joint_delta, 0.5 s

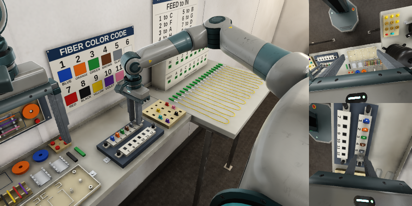R joints 96 33 -108 97 -86 75 -28, 626 -170 51, 0 0 -100, 100 2 0, 27. L joints 125 53 -97 122 119 -96 70, 454 260 316, 0 0 -100, 0 100 0, 128. Torso joints 747. Base. Camera 98 319 627, 54 -63 -56, -76 -65 0

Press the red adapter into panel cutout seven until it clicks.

R526585496518512518429500 L499500500501499501500500 B500500500
